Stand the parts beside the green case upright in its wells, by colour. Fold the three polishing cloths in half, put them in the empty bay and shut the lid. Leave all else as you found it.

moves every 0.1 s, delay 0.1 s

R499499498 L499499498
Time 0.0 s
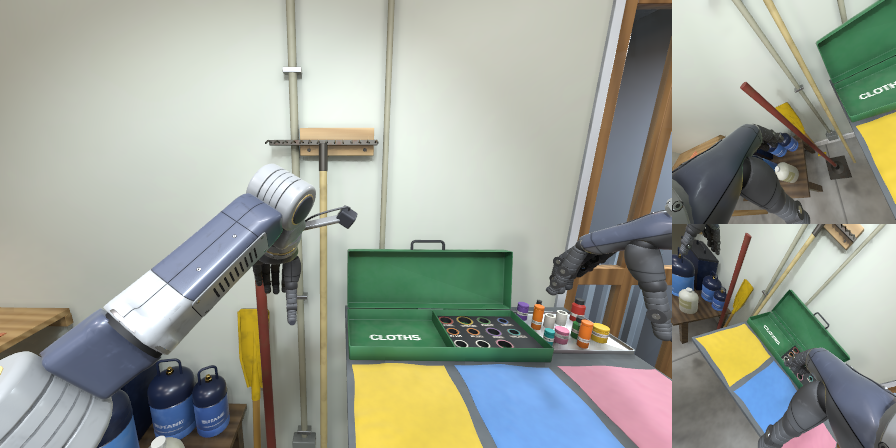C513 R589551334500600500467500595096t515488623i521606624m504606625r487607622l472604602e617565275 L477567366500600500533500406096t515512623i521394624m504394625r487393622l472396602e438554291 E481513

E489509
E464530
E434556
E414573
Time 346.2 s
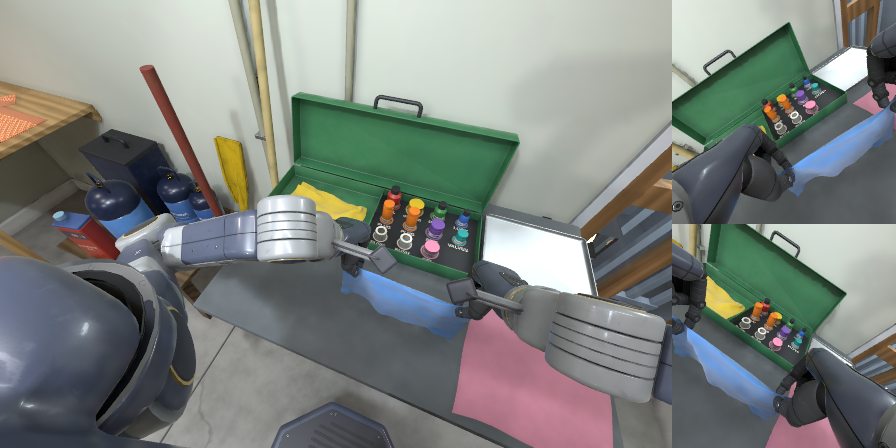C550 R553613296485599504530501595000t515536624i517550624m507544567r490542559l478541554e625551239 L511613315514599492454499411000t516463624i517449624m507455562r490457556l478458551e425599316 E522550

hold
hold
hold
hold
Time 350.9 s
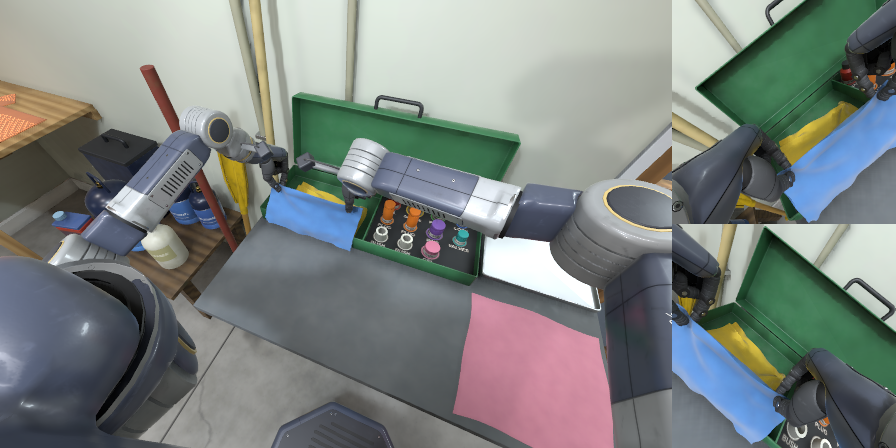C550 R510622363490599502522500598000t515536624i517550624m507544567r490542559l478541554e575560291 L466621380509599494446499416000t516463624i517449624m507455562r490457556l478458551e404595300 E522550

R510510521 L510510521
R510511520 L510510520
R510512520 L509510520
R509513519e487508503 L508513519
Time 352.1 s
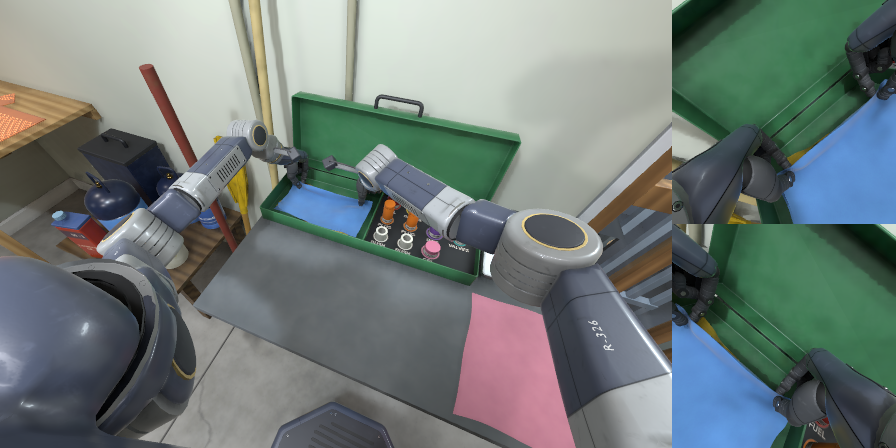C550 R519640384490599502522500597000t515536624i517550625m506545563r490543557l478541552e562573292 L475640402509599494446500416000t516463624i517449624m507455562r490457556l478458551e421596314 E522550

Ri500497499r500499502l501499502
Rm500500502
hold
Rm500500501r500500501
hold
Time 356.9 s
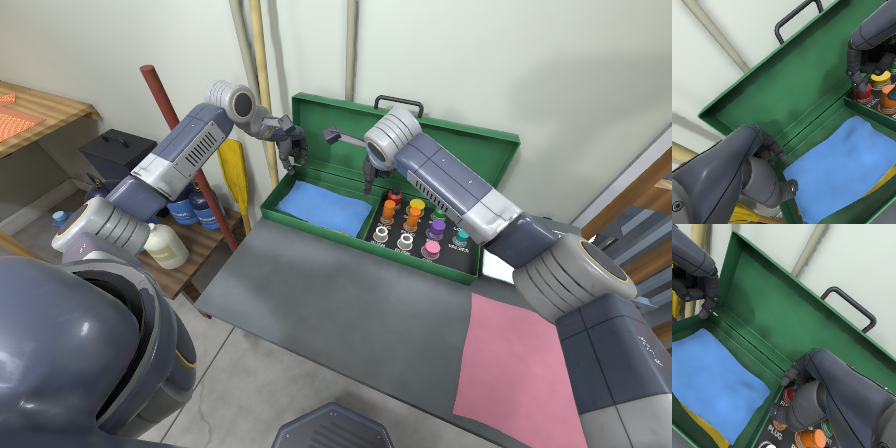C550 R521612368490599503522499597016t515525625i515568626m506544574r490540566l478539559e577581288 L477612386509599495447500415016t515475625i515431625m506456574r490460566l479461559e410587311 E522550

R517487465 L516487466499499499500
R523493464499501501500 L521493465
R526497464e530510482 L525497464499499499500e500502499
R527498464500501501500e530509480 L526498464
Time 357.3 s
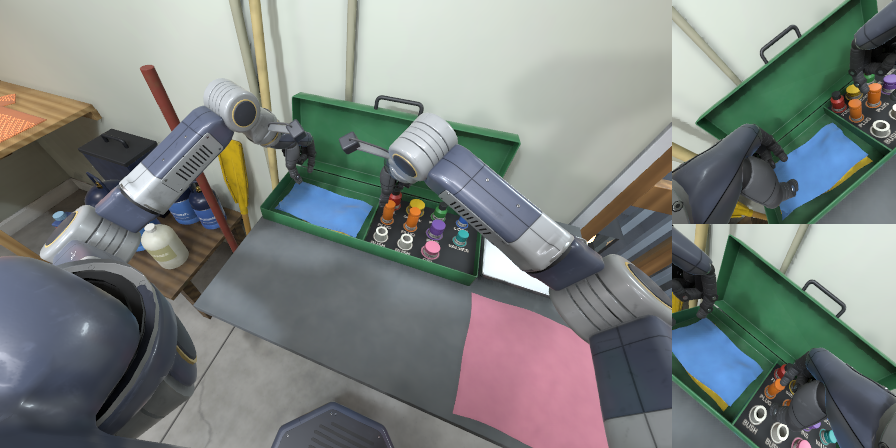C550 R530608353489599503523499597016t515525625i515568626m506544574r490540566l478539559e589584281 L485608371510599494448501415016t515475625i515431625m506456574r490460566l479461559e408588309 E522550

R527499464499502501500e528511478 L526498464499499500500
R527499464499502501500e525512476 L527498465499498499500
R527499464e524512474 L527498465
R527500464499501501500e524511472 L527498464499499499500
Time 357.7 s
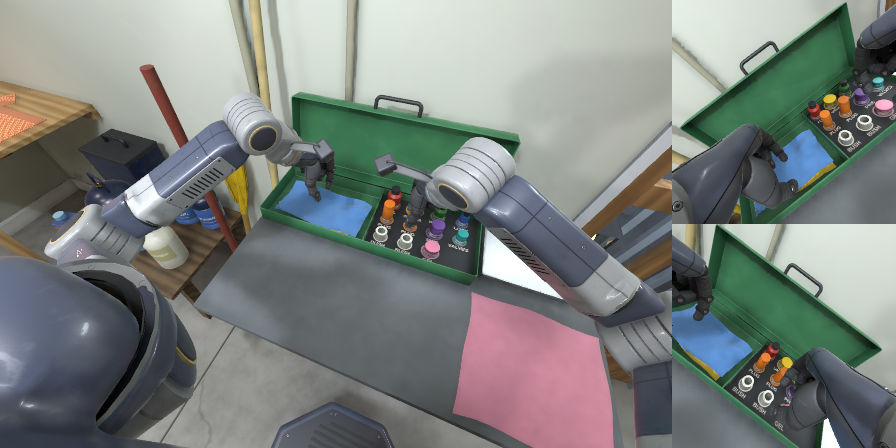C550 R542607338488599504526499597016t515525625i515568626m506544574r490541566l478539559e601590270 L497607356512599494450501413016t515475625i515431625m506456574r490460566l479461559e410589311 E522550

R527500464499501501500 L527498464
R528499465500501501500 L527498465499499500500
R528499465500501501500 L526498465499498500500
R527499464499502501500e517509465 L526497465500498499500
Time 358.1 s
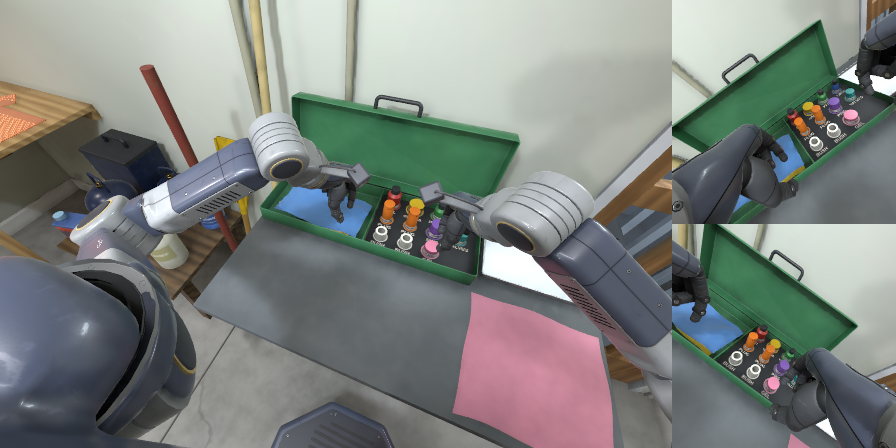C550 R554606322486599505528499596016t515525625i515568626m506544574r490541566l478539559e610595255 L508606340512599493452500412016t515475625i515431625m506456574r490460566l479461559e417589317 E522550

R527499464 L527498465500499499500
R527499465 L527499466e531493519
R528500467500501501500 L528501468499499500500e535493519
R530503469 L530503470e540495517
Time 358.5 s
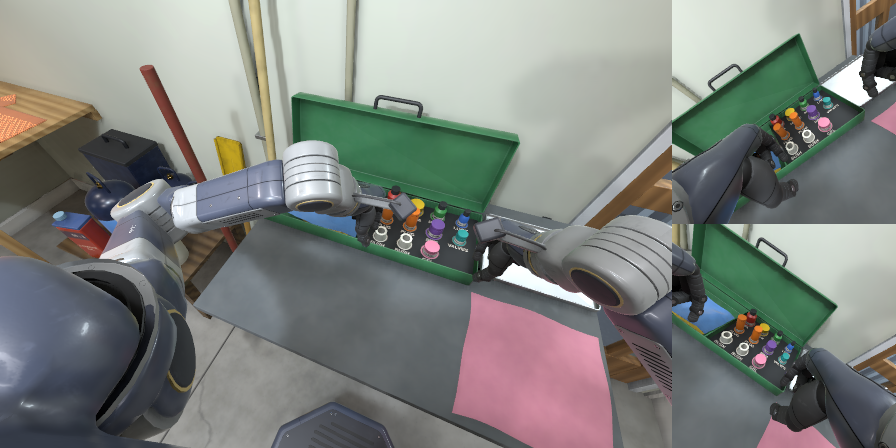C550 R566606307485599505530499595016t515525625i515568626m506544574r490540566l478539559e615600237 L521606326514599493454500411016t515475625i515431625m506456574r490460566l479461559e431586325 E522550

R531505471 L533505472e545498514
R532507473 L534507474e546498511
R534508474 L534508475e546498507
R534508474 L534508475e545498504
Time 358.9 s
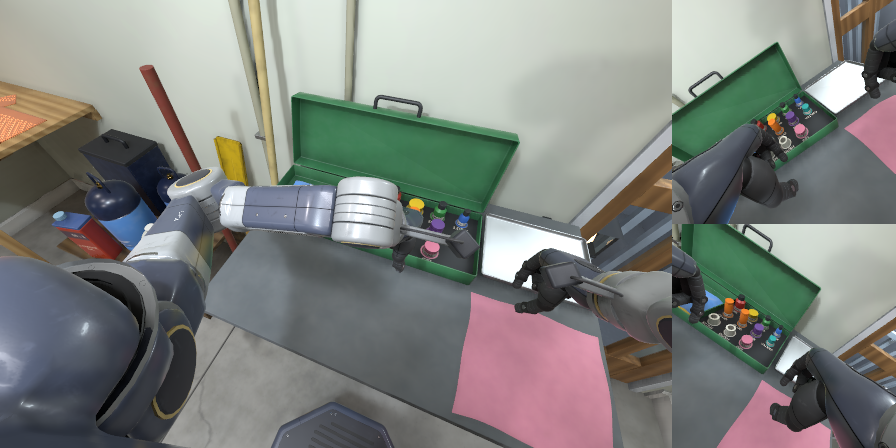C550 R581609295485599505530500595016t515525625i515568626m506544574r490541566l478539559e613607215 L536609314513599492454499411016t515475625i515431625m506456574r490460566l479461559e451585330 E522550

R533508474 L534508475e545499500
R533508474 L533508475e545500496
R533508474 L533508475e544499493
R533508474 L534507475e542499491
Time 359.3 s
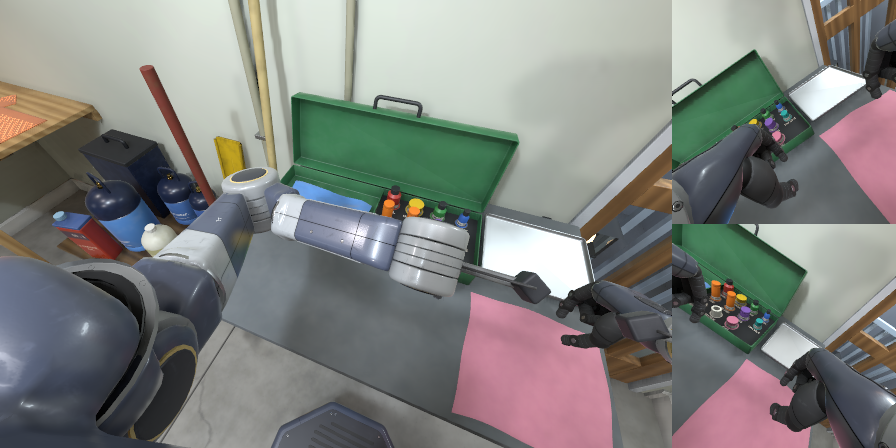C550 R596613284485599505530500595016t515525625i515568626m506544574r490540566l478539559e603613197 L551613303513599492454499411016t515475625i515431625m506456574r490460566l479461559e472584329 E522550

R533508475 L534507475500500499500e540500488
R533507475e482507485 L533508476e538500486
R529506476e485507490 L529507478e533500485
R523505480e489506495 L524505482e526499487
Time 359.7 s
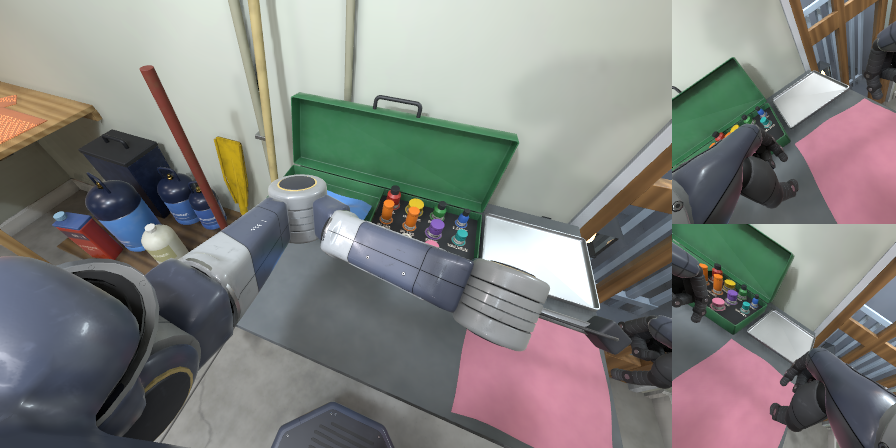C550 R610617273485599505530500595016t515525625i515568626m506544574r490541566l478539559e595616189 L566617293513599492454499411016t515475625i515431625m506456574r490460566l479461559e489584323 E522550

R517504486e492506501 L517503487
R510502492e495505504 L510502491
R504501496e498503504 L504501495
R500500498e500501502
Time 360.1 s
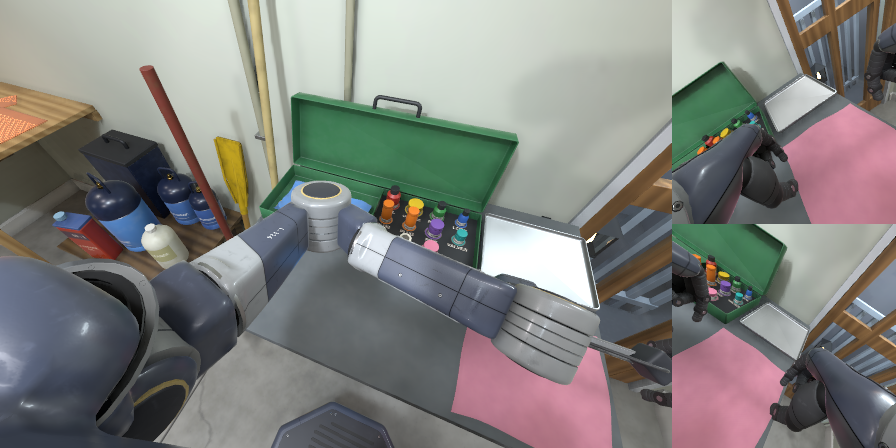C550 R616618269485599505530500595016t515525625i515568626m506544574r490540566l478539559e592619190 L572618289514599493454500411016t515475625i515431625m506456574r490460566l479461559e495584320 E522550

Re501500501
R499499499
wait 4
R497499501 L498500500
L497500501
